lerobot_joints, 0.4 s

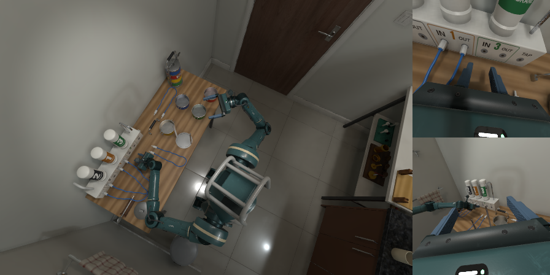R joints -28 54 71 127 -54 60 -29, 344 -364 384, 76 65 -7, 65 -76 -1, 110. L joints 69 18 -84 81 -160 67 75, 652 49 81, 80 1 -60, 0 -100 -1, 37. Torso joints 421. Base. Camera 182 92 1375, 9 -28 -95, -90 -44 5
{"right_j1.pos": -28.5, "right_j2.pos": 53.6, "right_j3.pos": 70.6, "right_j4.pos": 126.8, "right_j5.pos": -54.4, "right_j6.pos": 60.3, "right_j7.pos": -28.7, "right_grip.pos": 100, "left_j1.pos": 69.2, "left_j2.pos": 17.6, "left_j3.pos": -83.9, "left_j4.pos": 80.9, "left_j5.pos": -160.4, "left_j6.pos": 66.9, "left_j7.pos": 75.3, "left_grip.pos": 34, "t1.pos": 421.4, "forward.pos": 0.0, "left.pos": 0.0, "turn_left.pos": 0.0}

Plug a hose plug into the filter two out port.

{"right_j1.pos": -28.5, "right_j2.pos": 53.7, "right_j3.pos": 70.6, "right_j4.pos": 126.7, "right_j5.pos": -54.4, "right_j6.pos": 60.3, "right_j7.pos": -28.7, "right_grip.pos": 100, "left_j1.pos": 76.7, "left_j2.pos": 7.9, "left_j3.pos": -99.7, "left_j4.pos": 81.9, "left_j5.pos": -155.9, "left_j6.pos": 72.8, "left_j7.pos": 93.1, "left_grip.pos": 34, "t1.pos": 420.9, "forward.pos": -0.1, "left.pos": 0.0, "turn_left.pos": 0.0}
